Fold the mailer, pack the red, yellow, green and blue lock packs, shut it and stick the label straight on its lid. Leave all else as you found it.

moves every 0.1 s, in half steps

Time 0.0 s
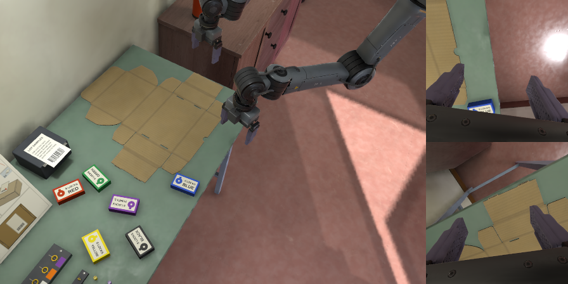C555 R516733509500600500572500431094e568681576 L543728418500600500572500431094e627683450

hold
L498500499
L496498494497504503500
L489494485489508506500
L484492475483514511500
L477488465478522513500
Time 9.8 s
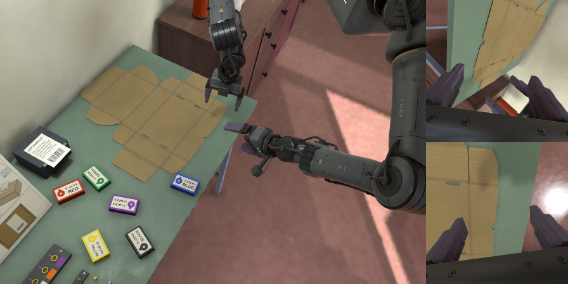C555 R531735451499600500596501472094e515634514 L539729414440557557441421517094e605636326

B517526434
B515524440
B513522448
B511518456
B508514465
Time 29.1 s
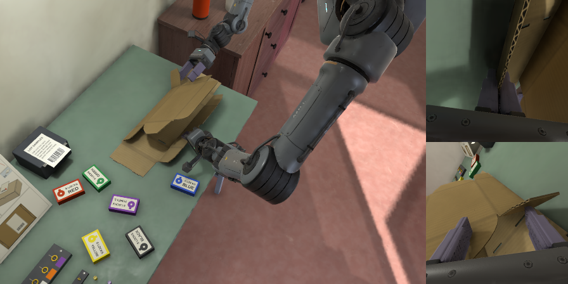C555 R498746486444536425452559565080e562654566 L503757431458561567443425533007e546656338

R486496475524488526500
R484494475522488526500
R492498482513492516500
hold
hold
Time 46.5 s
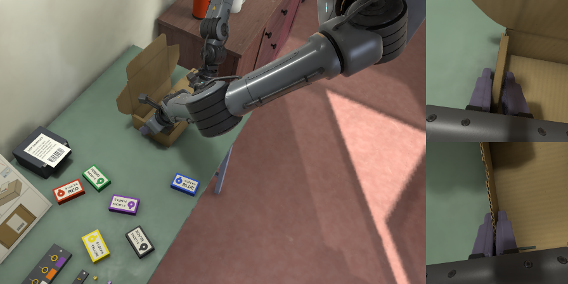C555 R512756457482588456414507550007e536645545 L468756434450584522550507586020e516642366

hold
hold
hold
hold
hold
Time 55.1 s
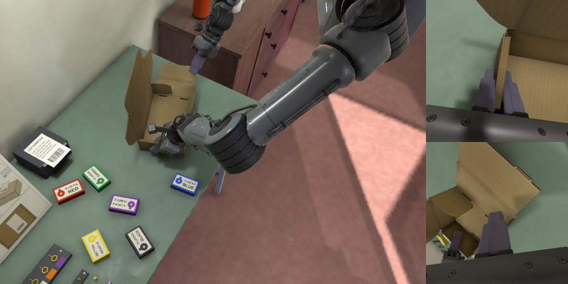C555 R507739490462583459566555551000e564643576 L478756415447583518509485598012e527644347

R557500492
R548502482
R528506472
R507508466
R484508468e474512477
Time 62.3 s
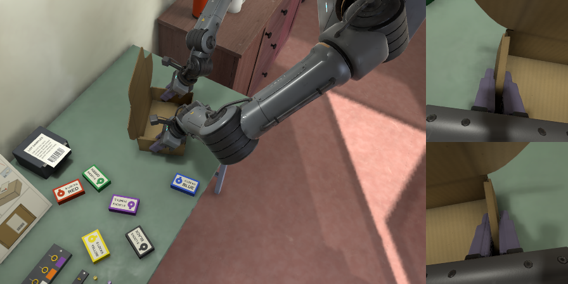C555 R481756472446584507508497600012e536652532 L477756416444583503509502600013e524645353

R501518503 L504518500494502498500
R501524503503504499509 L504524500
R501528503503502499509 L504530500496502499509
R501530503 L504534500
R503530503504502501500 L504532500496500499509
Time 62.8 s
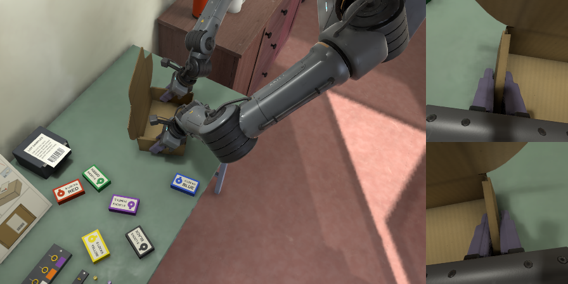C555 R481757472447584507509497600014e537653531 L477757416446584502509504600015e524646355

R503536503506502502500 L504534500495500502500
R501534503507502505500 L502534501493500506500
R501536503509500505509 L502536501493502506500
R501538503508502507500 L502538501495500509500
L500538500495500509509
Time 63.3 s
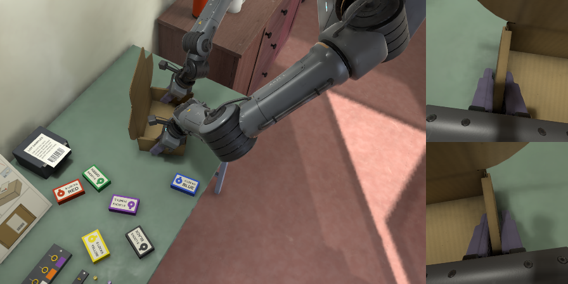C555 R481760473451587510508493599016e537654528 L478759416449586499510506599016e524647356

R499534504
L499534502
hold
hold
hold
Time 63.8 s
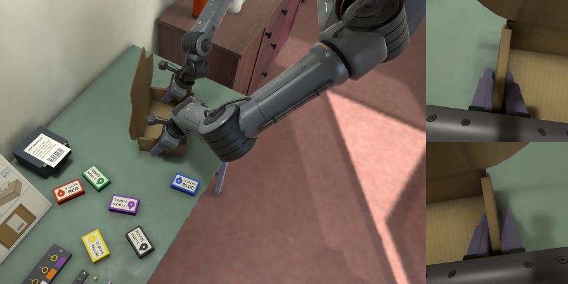C555 R481760473452587510508493599016e537655528 L478760416451587498510507599016e524648357

hold
hold
hold
R497510503505502515518 L497510501499500515518e492502514
R497492503e493494497 L497492501
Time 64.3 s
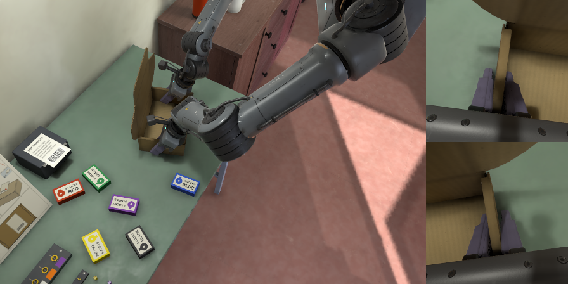C555 R481759473451587511508492599016e537655528 L478759415451587498510508599016e524648357

R497484503 L495486502
R496482500 L495482502
R506466500 L504466500499500508500
R518448498501500503528 L516446498499500504526
R529432496499492502500 L527430496498502493500
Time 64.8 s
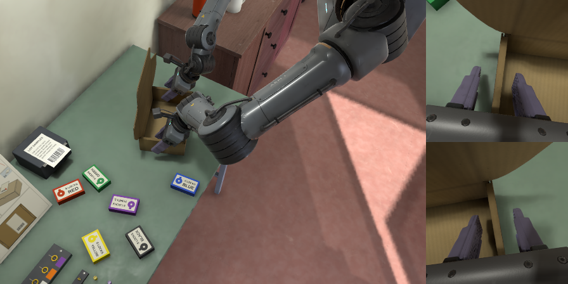C555 R484749473447584511508492599055e536652533 L481749416447585498510509599055e523644352

R534424500499482504500 L531424493499506485500
R534432517496472505500 L526434478499510476500
R533448536494466504500 L520448459498512467500
R531460557495464502500 L512458440497512464500
R528468567495464502500 L506466429497512464500
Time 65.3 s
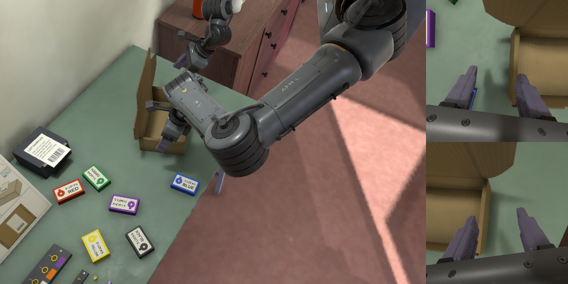C555 R493733482443582492480495598058e536636554 L486733405470595501522506597058e526634340

R521476555495470502500e531444576 L502476439496510471500
R515484540495480502500e538476558 L500484455497506480500
R507494520497490501500e526492534 L501492475498502489500
hold
hold
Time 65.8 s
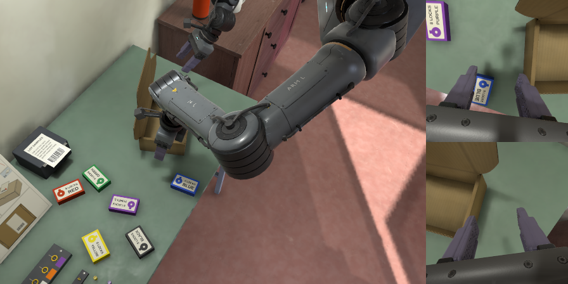C555 R495730489444581482467498594058e542628567 L487730397483598501527504596058e527628336

R500502500
hold
L500502500
R500502500
R500504500 L500504500
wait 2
R499500502
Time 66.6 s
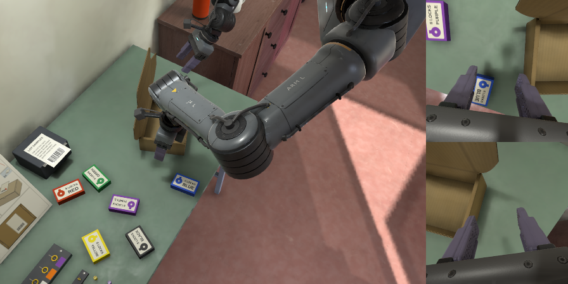C555 R496730489444581483468498595058e542628566 L487730397483599500527504596058e527629336

hold
R501500498 L501500498
R502500494 L504500495 B501499498
R502502490500498500500 L508500490500498500500 B502499496
R502502488500496500500 L512502485 B504498494
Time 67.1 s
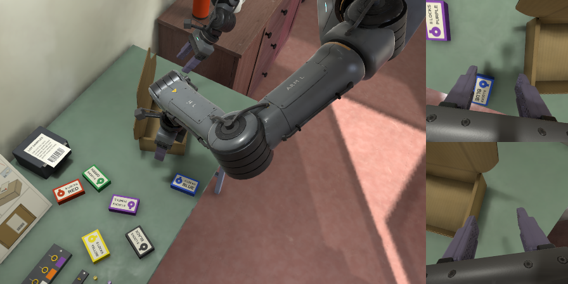C555 R496730489444581483468498595058e542628567 L487730397483599500527504596058e526629336

R503500480500496500500 L515502478500496500500 B505498491
R505500476500496500500 L518500477500494500500 B506497489
R506500472500496500500 L522500472500494500500 B507497488
R507500471500494500500 L526502467500494500500 B508496486
R507500464500494500500 L530500462500494500500 B509496484
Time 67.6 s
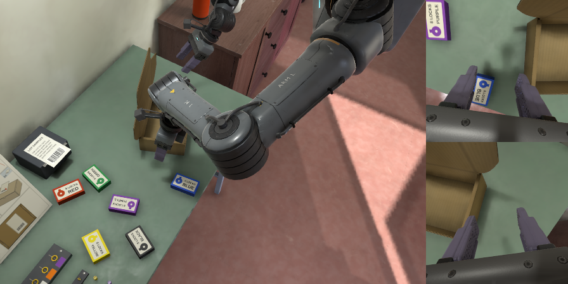C555 R495730489444581483467498595058e541630568 L487730397483598500526504596058e524627335

R510500463500492500500 L532500463500494500500 B509496483
R510500459500492500500 L532500457500492500500 B510495481
R510500457500492500500 L535500454500492500500 B511494480
R510500457500492500500 L537500454500492500500 B512494479
R512502453500492500500 L540502451500492500500 B512494478
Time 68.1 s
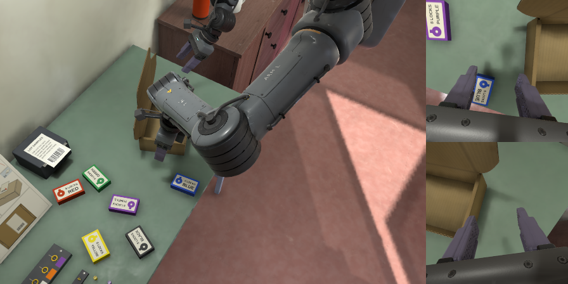C555 R496730489444581483467497594058e541633570 L487730397483598500527504596058e519624335

R512502451500490500500 L542502448500490500500 B513494477
R512500451500490500500 L544500446500490500500 B513494477
R511500450500490500500 L541500449500492500500 B513494477
R511500449500490500500 L542500448501492498500 B513494477
R513500449500492500500 L542500448500490500500 B513494476
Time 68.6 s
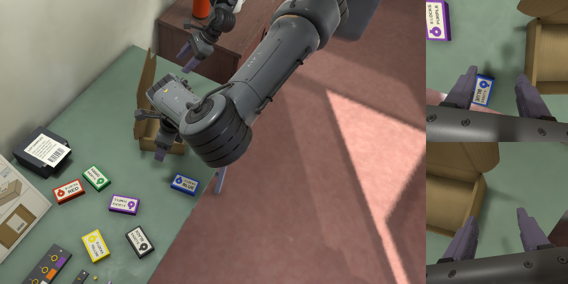C555 R496731489444581483467497594058e540636572 L487730397483599501527504596058e514618336

R511500450500492500500e481508471 L541500449500490500500 B513494477
R512500453500490500500e481506471 L542500452500490500500 B512494478
R512500453500490500500e484508475 L540500451500492500500 B512494478
R513502456498492499500 L538502452500492500500 B511494479
R510500459500492500500 L534502455500492500500 B511495480
